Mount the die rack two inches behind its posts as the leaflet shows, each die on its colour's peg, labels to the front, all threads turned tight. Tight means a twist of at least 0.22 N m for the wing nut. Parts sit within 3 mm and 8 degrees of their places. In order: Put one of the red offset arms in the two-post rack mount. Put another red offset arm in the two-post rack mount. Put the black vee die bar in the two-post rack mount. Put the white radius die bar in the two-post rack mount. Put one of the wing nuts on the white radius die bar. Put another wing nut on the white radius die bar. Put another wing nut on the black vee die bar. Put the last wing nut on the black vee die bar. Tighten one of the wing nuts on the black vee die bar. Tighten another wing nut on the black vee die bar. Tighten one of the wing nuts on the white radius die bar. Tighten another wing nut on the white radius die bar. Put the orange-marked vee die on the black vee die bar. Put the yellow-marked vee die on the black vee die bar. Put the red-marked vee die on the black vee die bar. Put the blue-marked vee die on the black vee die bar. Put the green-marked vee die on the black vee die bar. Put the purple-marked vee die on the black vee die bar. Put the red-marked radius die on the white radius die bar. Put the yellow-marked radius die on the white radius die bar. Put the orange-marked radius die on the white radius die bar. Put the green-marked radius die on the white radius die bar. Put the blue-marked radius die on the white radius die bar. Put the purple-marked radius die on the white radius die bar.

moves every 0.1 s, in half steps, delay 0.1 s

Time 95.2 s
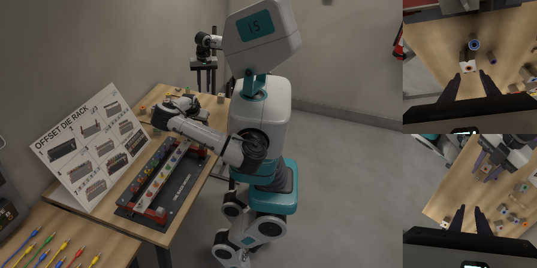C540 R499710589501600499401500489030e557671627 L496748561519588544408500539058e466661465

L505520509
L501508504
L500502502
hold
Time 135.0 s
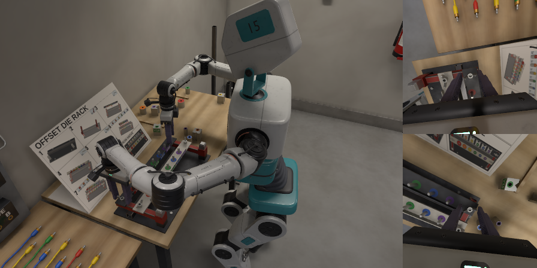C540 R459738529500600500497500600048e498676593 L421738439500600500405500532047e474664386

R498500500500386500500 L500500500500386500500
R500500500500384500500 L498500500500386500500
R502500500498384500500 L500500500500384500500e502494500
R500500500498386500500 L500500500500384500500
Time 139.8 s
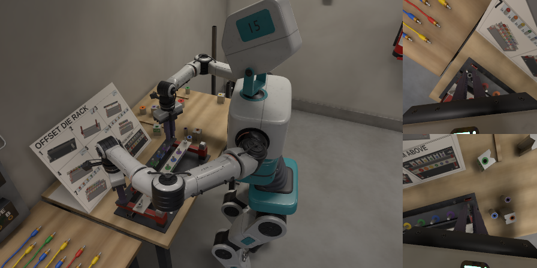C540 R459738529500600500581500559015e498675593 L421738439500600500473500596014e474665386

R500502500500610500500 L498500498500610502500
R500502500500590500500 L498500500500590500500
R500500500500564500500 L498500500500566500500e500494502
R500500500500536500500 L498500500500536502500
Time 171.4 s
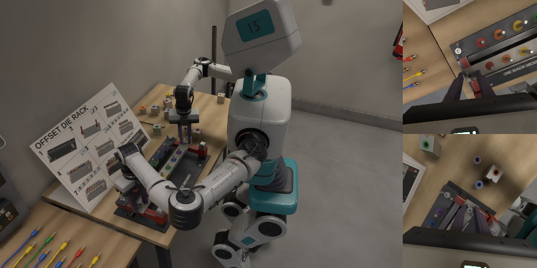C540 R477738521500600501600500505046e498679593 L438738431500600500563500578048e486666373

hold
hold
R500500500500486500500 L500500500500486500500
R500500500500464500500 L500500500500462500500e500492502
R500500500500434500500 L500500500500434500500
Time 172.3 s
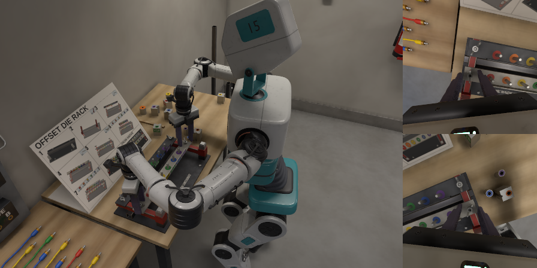C540 R477738521500600500565500576048e498679593 L438738431500600500486500599048e486665373

R500500500500386500500 L500500500500386500500
R500500500500386500500 L500500500500386500500
R500500500500384500500 L500500500500384500500e502496498
R500500500498384500500 L500500500500384500500
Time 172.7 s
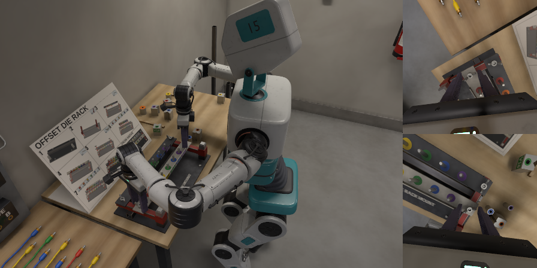C540 R477738521500600500482500598048e498679593 L438738431500600500415500552048e486664374

R500500500498386500500 L500500500500386500500
R500500500500386500500 L500500500500386500500e502490500
R500500500500386500500 L500500500500386502500
R500500500500384500500 L500498500500386502500
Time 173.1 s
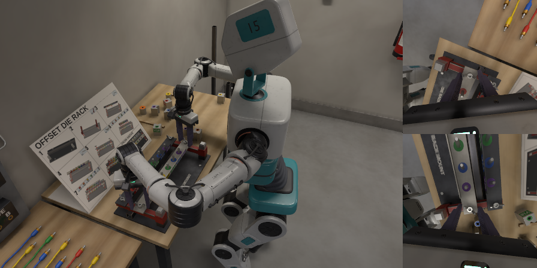C540 R477738521500600499412501548048e498679593 L438738431500600500406500467048e486663374

R500500500500384500500 L500500500500384500500
R500500500500386500500 L500500500500384500500
R500500500500386500500 L500500500500386500500e502490500
R500500500500386500500 L500500500500386500500
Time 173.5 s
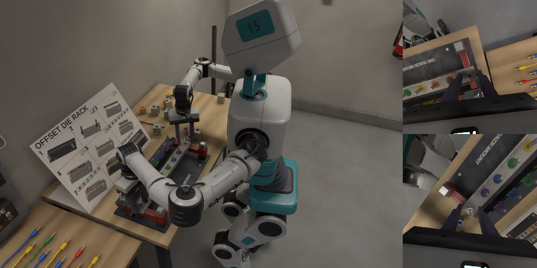C540 R477738521501600500407501463048e498680593 L438738431500600500466500406048e486663374

R500500500500386500500 L500500502500386500500
R500500500500384500500 L500500500500386500500
R500500500500384500500 L500500500500384500500
R500500500500386500500 L500500500500384500500e500492502
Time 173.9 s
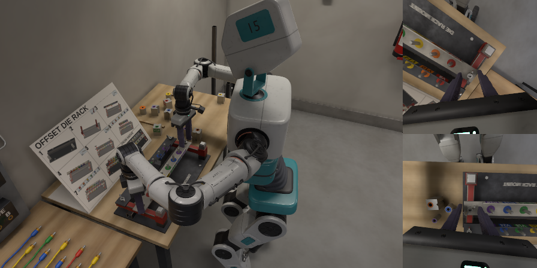C540 R477738521501600500470500404048e498680593 L438738431500600500551500414048e486663374

R500500500500386500500 L500500500500386500500
R500500500500386500500 L500500500500386500500
R500500500500384500500 L500500500500386500500e500496502
R500500500500398500500 L500500500500398500500
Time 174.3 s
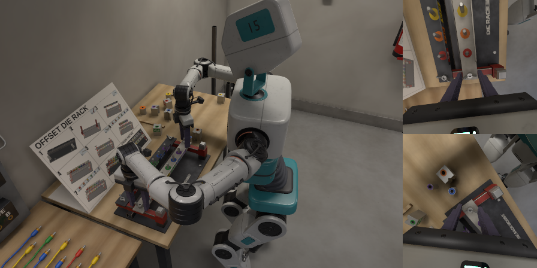C540 R477738521501600500545500411048e498680592 L438738431500600500597500475048e486662374

R500500500500422502500 L500500500500422500500
R500500500500452502460 L500500500500450500460
R500500500500480500460 L500500500500478500460
R500500500500496500460 L500500500500496500460
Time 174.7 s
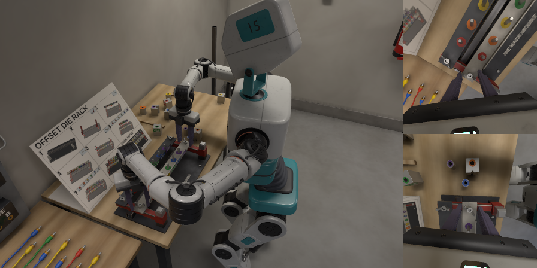C540 R477738521500600500589500454048e498680593 L438738431500600500593500537048e486661374

hold
R500500500500500500460 L500500500500502500465
hold
hold
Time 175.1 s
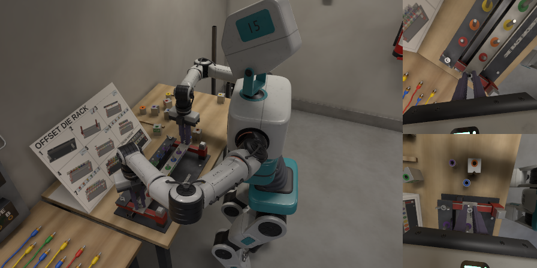C540 R477738521500600500589500455015e498680593 L438738431500600500593500536015e486661374

hold
R500500500500514500500 L500500500500512500500
R500500500500536500500 L500500500500536500500
R500500500500566500500e498492500 L500500500500566500500e500494502
R500500500500594500500 L500500500500594500500
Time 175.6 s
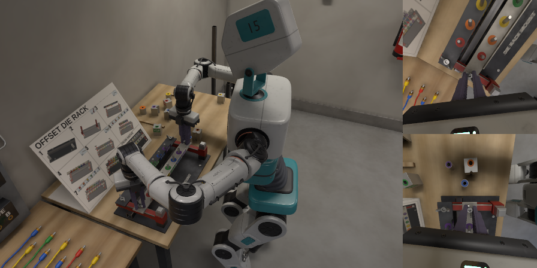C540 R477738521500600500582500443014e498680593 L438738431500600500597500524015e486661374

R500500500500610500500 L500500500500610500500
R500500500500614500500 L500500500500614500500
R500500500500614500500 L500500500500614500500
R500500502500614500500 L500500500500614500500e500498500
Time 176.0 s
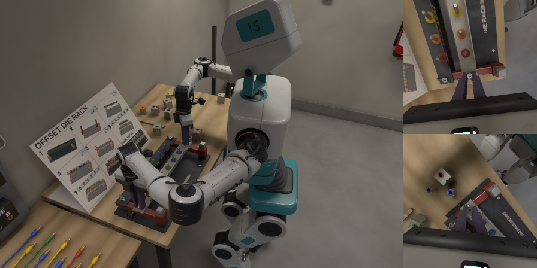C540 R478738521500600500507500400014e498680592 L438738431500600500579500439015e486662374

R500500502500616500500 L500500500500616500500
R500500502500616500500 L500500500500616500500
R500500502500616500500 L500500500500614500500
R500500502500616500500 L500500500500614500500e500500500
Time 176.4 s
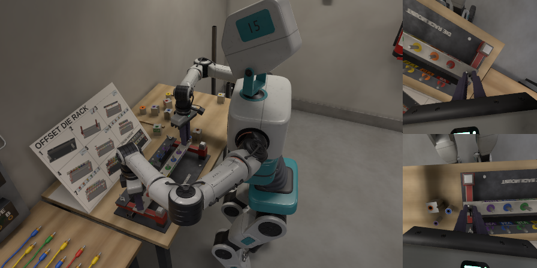C540 R477738521500600500427500432014e498680592 L438738431500600500502500400015e486663374

R500500502498614500500 L500500500500616500500
R500500502498614500500 L500500500500616500500
R500500502500616500500 L500500500500616500500
R502500502500616500500e502492502 L500500500500614500500e500500500
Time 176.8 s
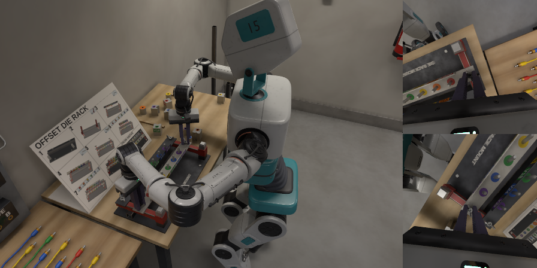C540 R477738521500600499400500502014e498680593 L438738431500600500432500427015e486663374

R502500502500614500500 L500500500500614500500
R502500502500614498500 L500500500500616500500
R502500502500616498500 L500500500500616500500e503504496
R502500502500616498500 L500500500500614500500
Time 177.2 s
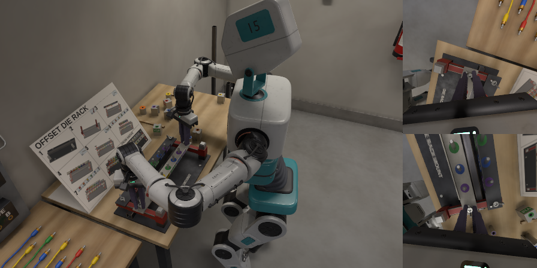C540 R477738521499600499439500579014e498679593 L438738431500600500400500507015e486664374

R502500502500614500500 L500500500500614500500e500500500
R502500502500614500500 L500500500500616500500
R502500500500616500500 L500500500500616500500
R502500500500616500500 L500500500500614500500e500500500
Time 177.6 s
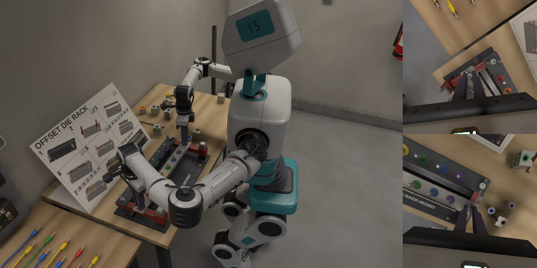C540 R477738521499600500533500594014e498679593 L438738431500600500452500588015e486665373

R502500500498614500500 L500500500500614500500
R502500500498614500500 L500500500500616500500
R502500500500602500500 L500500500500602500500
R502500500500578500500 L500500500500578500500
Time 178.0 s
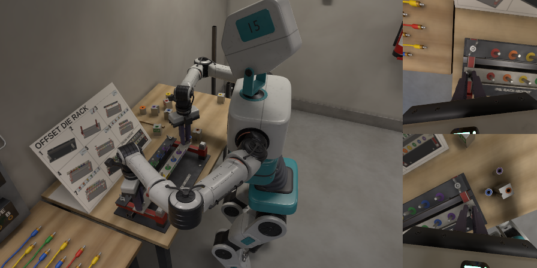C540 R477738521499600500594501535014e498679593 L438738431500600500536500593015e486666373

R502500500500550500500 L500500500500550500500e500494502
R500500500500522500500 L500500500500522500500
hold
hold
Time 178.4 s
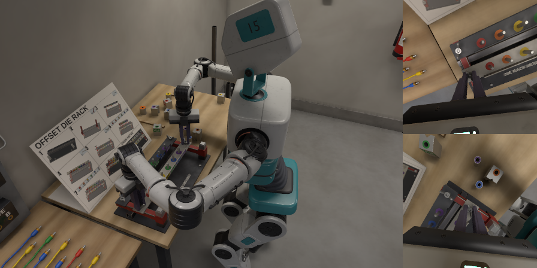C540 R477738521499600501600501505014e498680593 L438738431500600500563500578015e486665373

R500500500500500500533 L500500500500500500533
hold
hold
hold
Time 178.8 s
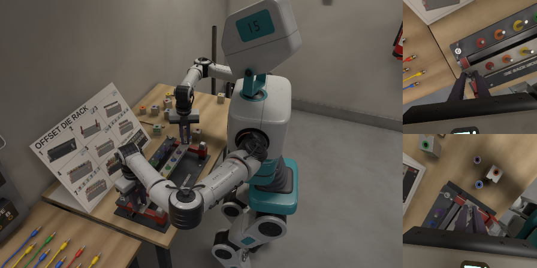C540 R477738521499600501600501505019e498680593 L438738431500600500563500578047e486665373

hold
hold
R500500500500496500500 L500500500500498500500
R500500500500474500500e500492500 L500500500500488500500
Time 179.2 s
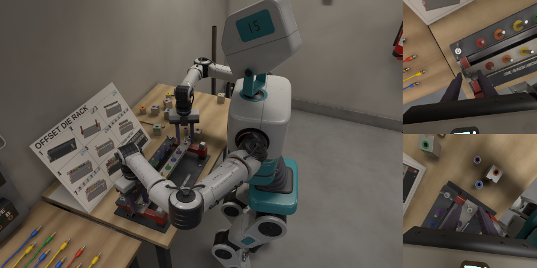C540 R477738521499600501600501505047e498680593 L438738431500600500563500578048e486665373

R500500500500448500500 L500500500500476500500
R500500500500420500500 L500500500500464500500
R500500498500398500500 L500500500500454500500
R500500500500388500500 L500500500500448498500
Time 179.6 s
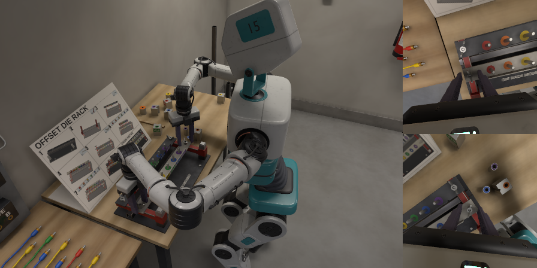C540 R477739521499600500580500560047e498679593 L438738431500600500540500592048e486665373

R500500500500384500500 L500500500500448500500
R500500500500384500500 L500500500500448500500
R500500500500386500500 L500500500500448500500
R500500500500386500500 L500500500500448500500e502494498
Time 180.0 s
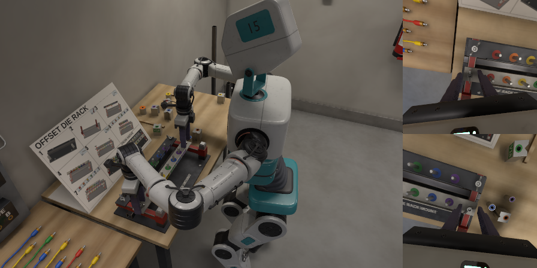C540 R477738521500600500504500600047e498679593 L438739431500600500500500600048e486666373

R500500500500386500500 L500500500500450500500
R500500500500386500500 L500500500500450500500
R500500500500384500500 L500500500500448500500
R500500500500384500500 L500500500500448500500
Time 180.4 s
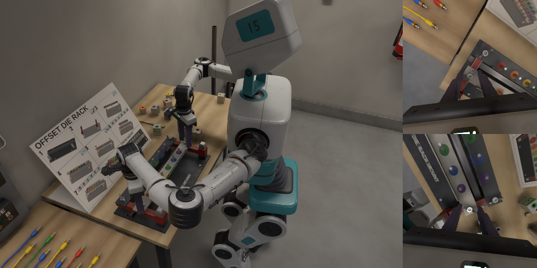C540 R477738521500600500425500566047e498680593 L438738431500600500461500592048e486665373

R500500500500386500500 L500500500500448500500
R500500500500386500500 L500500500500448500500e502494498
R500500500500384500500 L500500500500448500500
R500500500500384500500 L500500500500450500500
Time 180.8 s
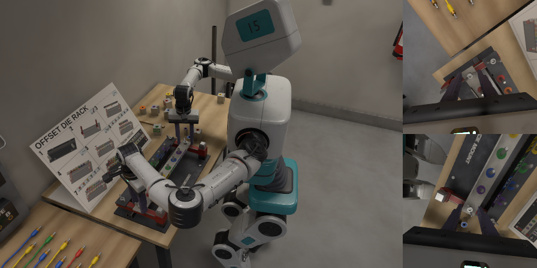C540 R477738521500600500400500495047e498680593 L438738431500600500431500573048e486665373

R500500500500386500500 L500500500500450500500
R500500500500386500500 L500500500500448500500
R500500500500386500500 L502500500500448500500
R500500500500386500500 L500500500500448500500
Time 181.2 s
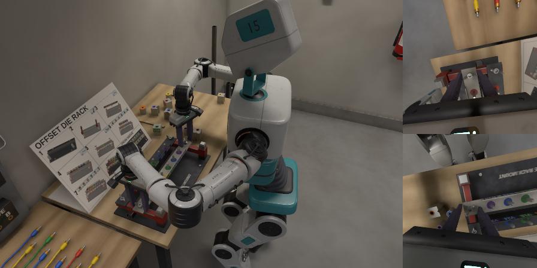C540 R477738521501600500450500413047e498680593 L438738431500600500407500536048e486665374

R500500500502384500500 L500500500500448500500e500494502
R500500500502384500500 L500500500500448500500
R500500500500386500500 L500500500500450500500
R500500500500386500500 L500500500500450500500
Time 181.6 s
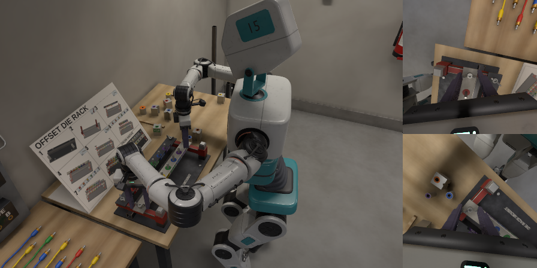C540 R477738521500600501535500406047e498680592 L438739431500600500400500496048e486664374

R500500500500390500500 L500500500500450502500
R500500500500410500500 L500500500500460502500
R500500500500436500460 L500500500500472500460
R500500500500466500460 L500500500500484500460
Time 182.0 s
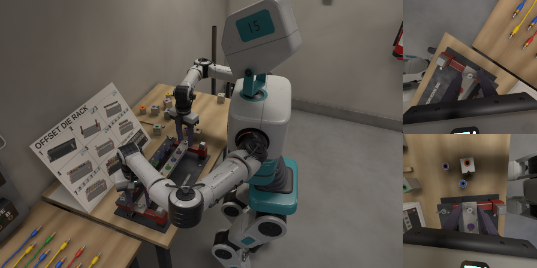C540 R477738521500600500587500450047e498680592 L438739431500600500406500466048e486664374

R500500500500488500460 L500500500500496500460
hold
R500500498500500500474 L500500500500500500467
R500500500
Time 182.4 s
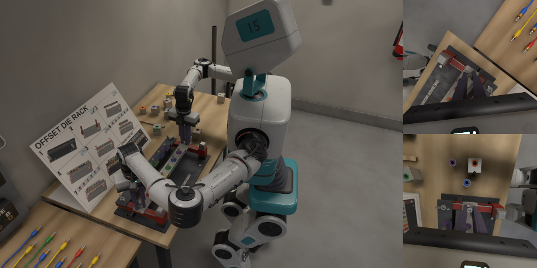C540 R477739521500600501589500455015e498680592 L438739431500600500407500464015e486664374

R500500500500506500500 L500500498500502500500
R500500500500526500500 L500500498500512500500e500494502
R500500500500550500500 L500500498500524500500
R500500500500580500500e500494500 L500500500500540500500
